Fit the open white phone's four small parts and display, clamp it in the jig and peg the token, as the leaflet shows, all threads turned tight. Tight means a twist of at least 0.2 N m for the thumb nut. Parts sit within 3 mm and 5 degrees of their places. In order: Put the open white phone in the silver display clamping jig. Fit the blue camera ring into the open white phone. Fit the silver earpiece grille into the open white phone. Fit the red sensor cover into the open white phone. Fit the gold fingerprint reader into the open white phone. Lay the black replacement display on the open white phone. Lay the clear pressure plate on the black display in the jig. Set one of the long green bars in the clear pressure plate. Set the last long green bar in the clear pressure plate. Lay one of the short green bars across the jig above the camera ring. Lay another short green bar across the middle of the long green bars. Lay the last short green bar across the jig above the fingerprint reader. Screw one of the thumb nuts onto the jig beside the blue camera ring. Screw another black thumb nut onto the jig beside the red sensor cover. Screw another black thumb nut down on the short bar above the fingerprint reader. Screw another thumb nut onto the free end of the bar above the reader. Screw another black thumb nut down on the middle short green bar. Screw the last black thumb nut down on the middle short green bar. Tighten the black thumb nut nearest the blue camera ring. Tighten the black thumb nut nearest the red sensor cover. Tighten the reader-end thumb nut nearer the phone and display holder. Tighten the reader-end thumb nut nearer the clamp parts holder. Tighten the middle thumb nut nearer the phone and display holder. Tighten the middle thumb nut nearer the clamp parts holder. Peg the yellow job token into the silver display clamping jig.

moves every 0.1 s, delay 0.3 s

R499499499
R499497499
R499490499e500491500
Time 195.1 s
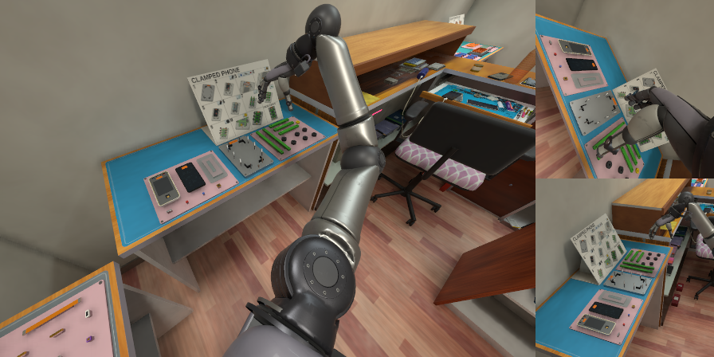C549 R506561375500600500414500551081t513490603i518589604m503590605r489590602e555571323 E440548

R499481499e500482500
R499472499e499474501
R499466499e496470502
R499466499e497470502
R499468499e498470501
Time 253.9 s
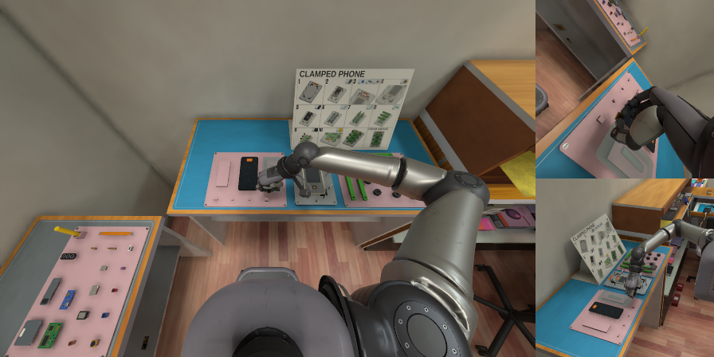C560 R507631319500600500400500502004t515526590i516549592m505536560r492534553e592575283 E500559

R566500517500504500500e518502470
R561503515499504499500
R550507512
R535513509500502499500
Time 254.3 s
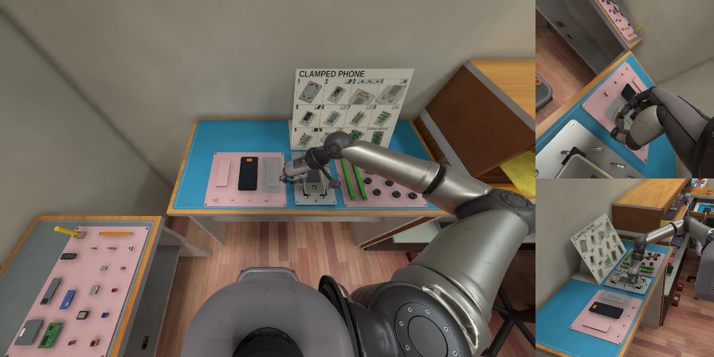C560 R526629324500600500400500506004t515526590i516549592m505536560r492534553e600575271 E500559

R520519505
R510524502
R504526501
R500526500
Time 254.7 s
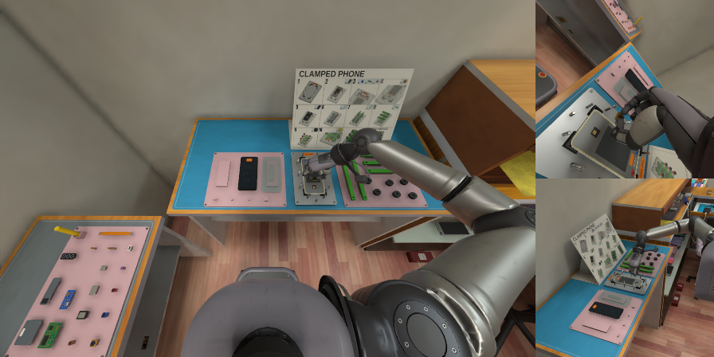C560 R542633328500600500400500509004t515526590i516549592m505536560r492534553e603575266 E500559

R499525500
R499523499
R499517499
R499510499
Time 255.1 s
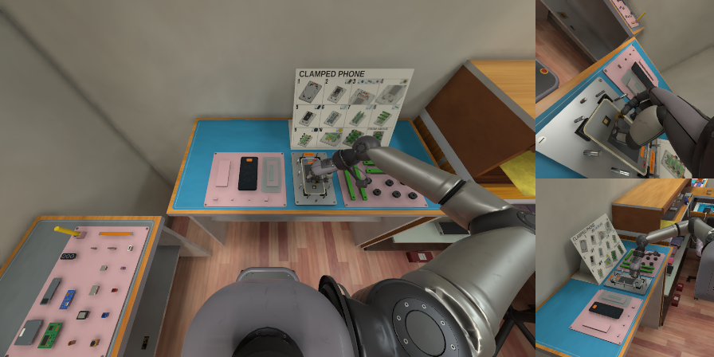C560 R544640328500600500400500509004t515526590i516549592m505536560r492534553e602577267 E500559

hold
hold
hold
hold
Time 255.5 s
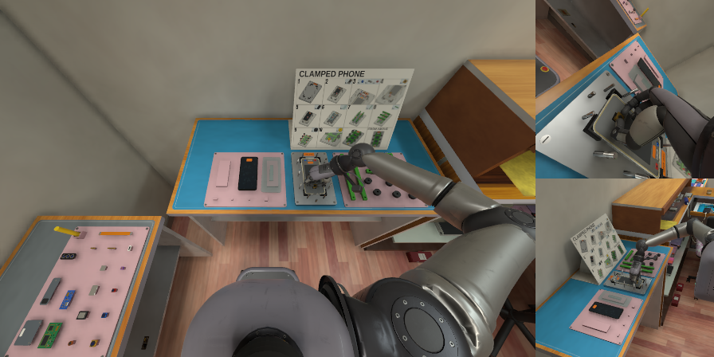C560 R544646328500600500400500509004t515526590i516549592m505536560r492534553e602579268 E500559

R499500500
R498501499
R498503499
R499503499
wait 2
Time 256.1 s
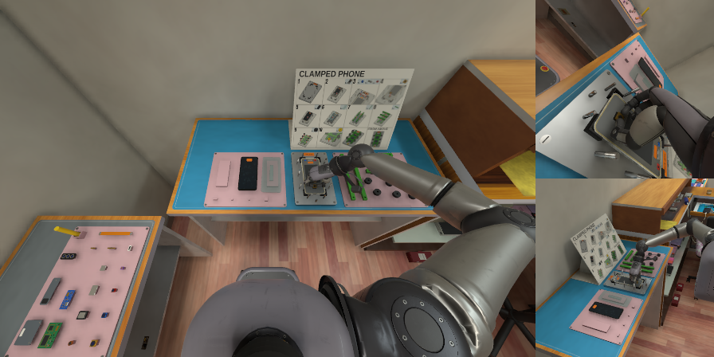C560 R543646328500600500400500509004t515526590i516549592m505536560r492534553e602579268 E500559

Rt500501500i500499500
Rt500499500i500501500
Rt500497500i500502500
Rt500496500i500504500
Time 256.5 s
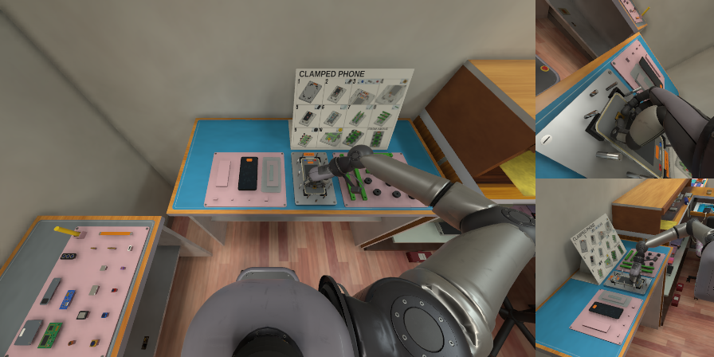C560 R543647328500600500400500509004t515526591i516549592m505536560r492534553e601579268 E500559

Ri500505500
Rt500499500
hold
hold
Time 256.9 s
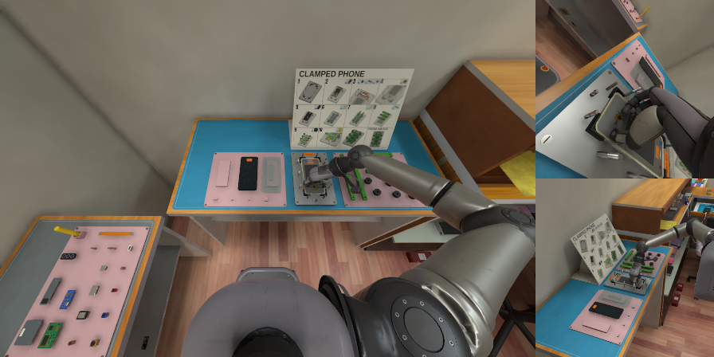C560 R543647328500600500400500509009t515523591i516552592m505536560r492534553e601579268 E500559

R499493500
R499485500
R499472500i499502500m500500501r500500501
R498461500i499501500m500500502e504491494
R491454502t500501500r500500502e502490498
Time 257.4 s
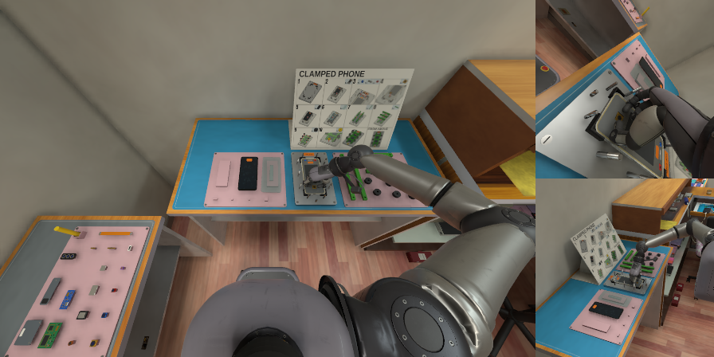C560 R543646328500600500400500509010t515523590i516554592m505536560r492534553e602578268 E500559

R482455505500499500500e497492507
R465467511500497500500
R449481517500495500500m500500501
R438492521500494500500
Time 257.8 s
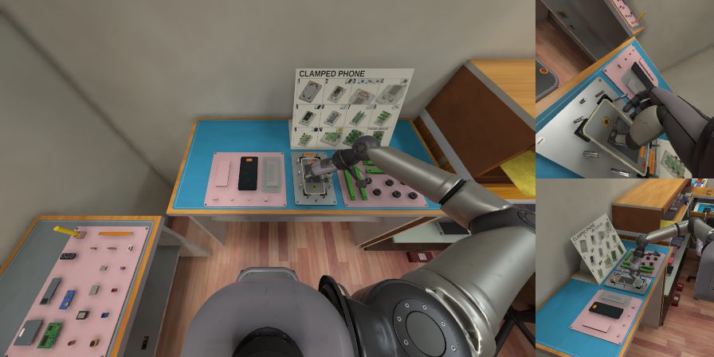C559 R542634328500600500400500509010t515523590i515555592m505536561r492534555e602575267 E500559

R433497522500494500500
R431499522500494500500e457503548
R431499522500494500500e453505545
R430500522500494501500e448507542
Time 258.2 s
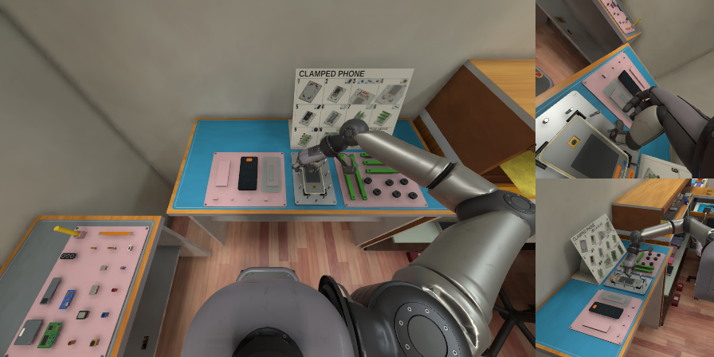C560 R527628334500600500400500504009t515524590i515555592m505536562r492534555e594574280 E500559

R431500522500494501500e445504538
R434503521501494500500e443505533
R439508519501494500500e444506527
R451515515e451510520
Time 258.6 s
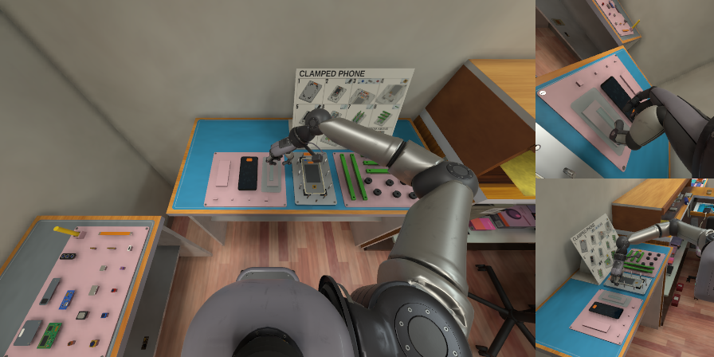C560 R505628341500600499400500497009t515524590i515555592m505536562r492534555e578576295 E500559

R464522510501497500500e461514513
R477527506
R487530503
R493528501
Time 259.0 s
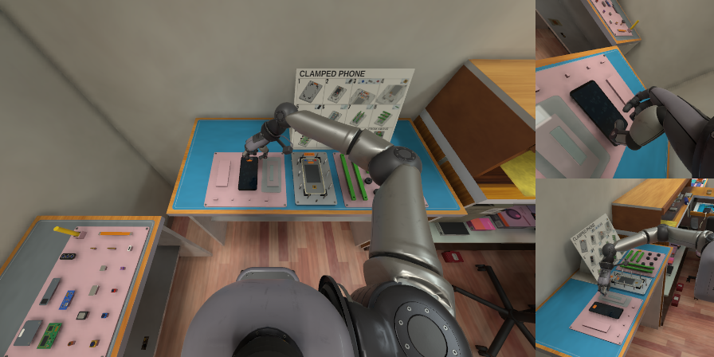C560 R486632348500600500400500491009t515524590i515555592m505536562r492534555e561579302 E500559

R497524500
R498515500
hold
hold
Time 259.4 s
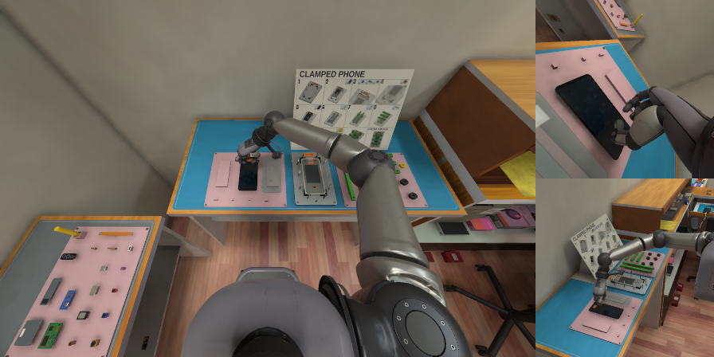C560 R482640349500600500401500490009t515524590i515555592m505536562r492534555e556583303 E500559

hold
hold
Rt500499501i500501501
Rt500495507i499508508m499501510r500499504
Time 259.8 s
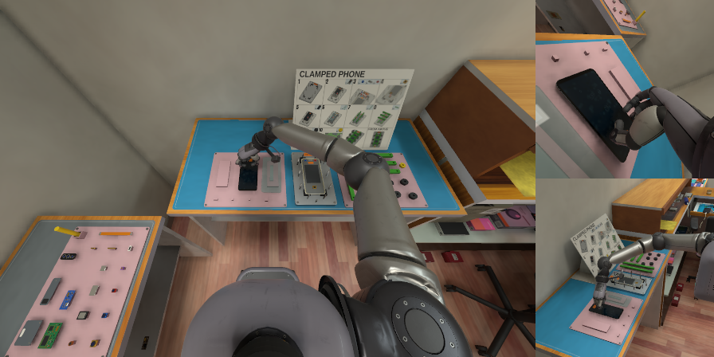C560 R482643349500600500400500490009t515524590i515555592m505536562r492534555e556584303 E500559

Rt500482513i500521513m498510527r499502523
Rt500474512i501527510m498534539r498524543
Rt500473505i504523503m499550531r498548541
Rt498482500i504511500m500537516r499549523
Ri502506499m500521502r500530506
Rm500510500r500514499
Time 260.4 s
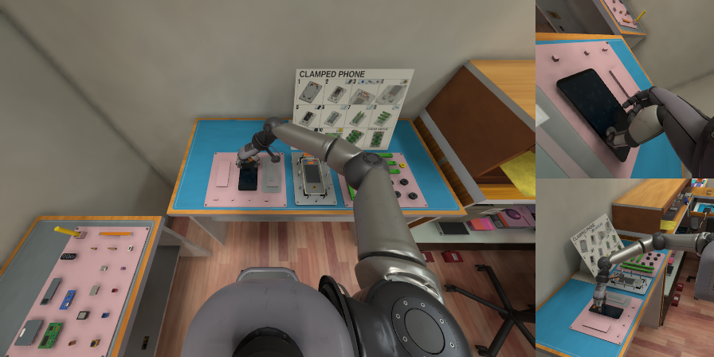C560 R482643349500600500400500490052t515503604i515580605m503555598r490543590e556584303 E500559

Rr500509498
Rt500499500m500504500
hold
Rr500501500
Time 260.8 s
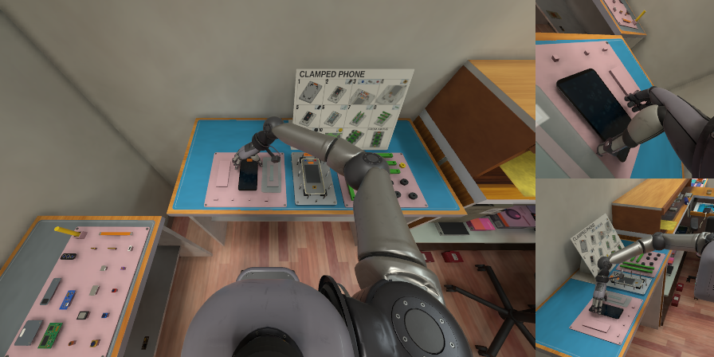C560 R482643349500600500400500490081t513490603i517589604m503587606r490585603e556584303 E500559

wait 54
R500503499500499500500t500504501i500497501m500497500r500496500
R500507499m500496500
R499510499
R499510499
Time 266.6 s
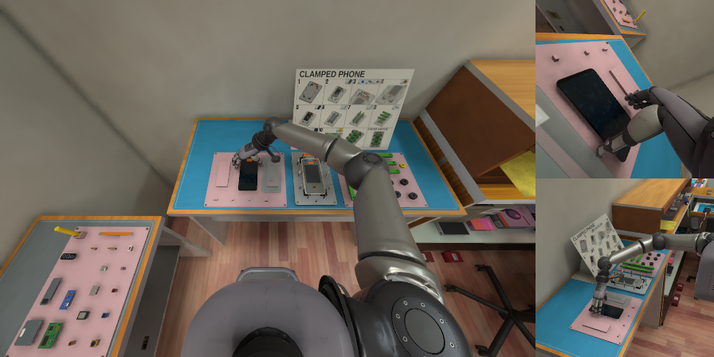C560 R482643349500600500400500490081t513489603i517589604m503590606r490590602e556584303 E500559

R499507499
hold
hold
R499500499t500506501i500495501m500497500r500496500
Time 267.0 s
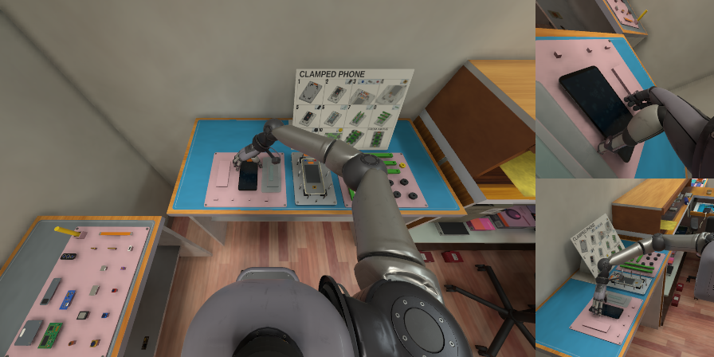C560 R482647349500600500401500489081t513493604i517586605m503586606r490586602e555586303 E500559

Ri500494500m500496499r500495500
Rt500506500m500496500r500495500
R499500499499500501500i500497500m500495500r500496500
Rt500502500i500500501m500499500r500496500
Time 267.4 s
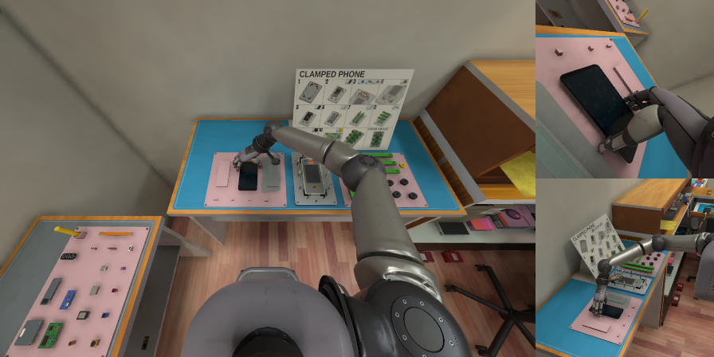C560 R482647349500600500401500489073t513497605i517582606m503583605r490583602e555586303 E500559

Rt500506501i500497501m500499500
R500499499500500500500
Rt500507501i500494500m500498500r500497500
Rr500498500
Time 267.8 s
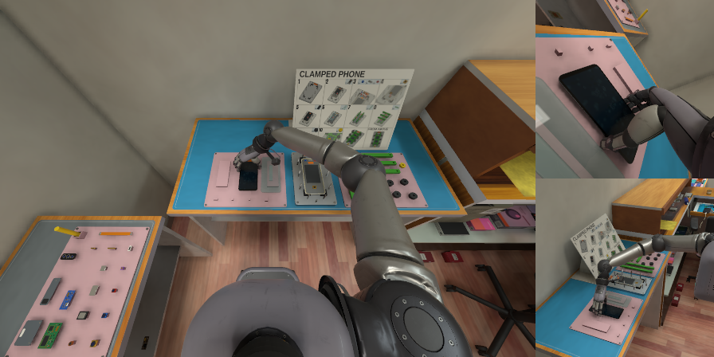C560 R482647349500600499401499489071t513498604i517582606m503581605r490579602e555587303 E500559

R499499499m500498500
Rt500507501i500496501
R499496499
R499493499
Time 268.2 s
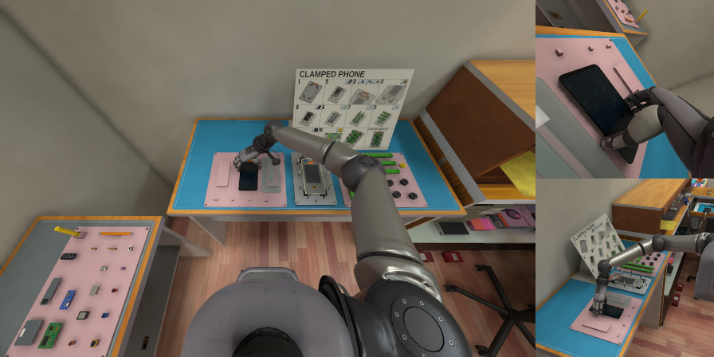C560 R482647349500600499401500489069t513499605i517580605m503580605r490578602e555587303 E500559

R500491499
R500491499
R499493499
hold
hold
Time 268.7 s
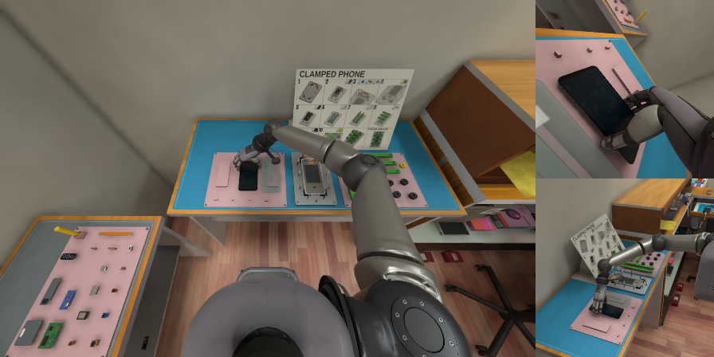C560 R482645349500600500401500489069t513499605i517580606m503580605r490578602e555585303 E500559

hold
hold
R500492499
R500485499
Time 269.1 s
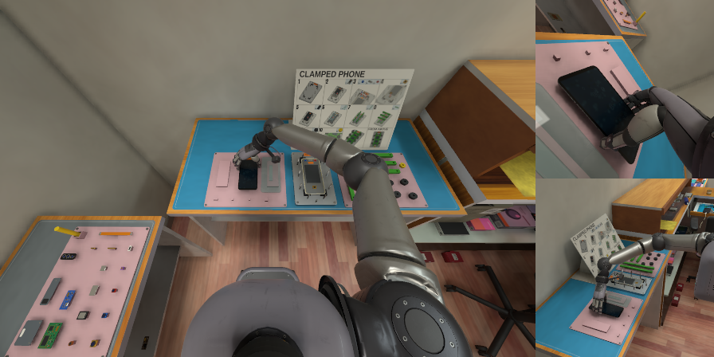C560 R482644349500600499401500489069t513499605i517580606m503580605r490578602e555585303 E500559

R504472499e509489500
R509462499e514484499
R522458498e525482495
R535461497501500500500e534481491
R550472496e542488485
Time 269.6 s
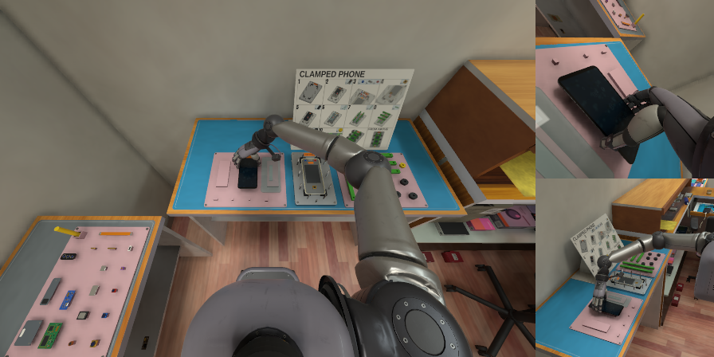C560 R483637349500600500401500489069t513499605i517580606m503580605r490578602e558581303 E500559

R561483495501500499500
R568492495501500499500
R570497495
R571499494e541500473
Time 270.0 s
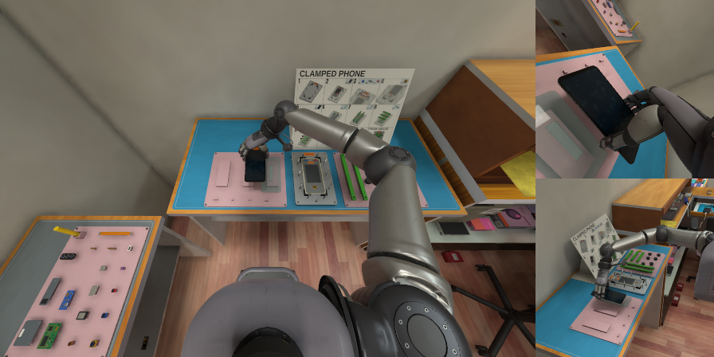C560 R497627348500600501401500489069t513499605i517580606m503580605r490578602e570577299 E500559

R570500494501500500500e539501470
R570500494e535502470
R567500495501500499500e529500473
R557504496
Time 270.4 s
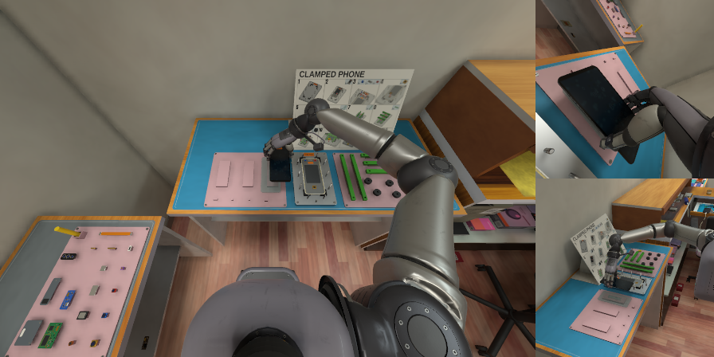C560 R517626347500600502401500489069t513499605i517580606m503580605r490578602e584576290 E500559

R544510497
R528518497
R515524498
R506527499
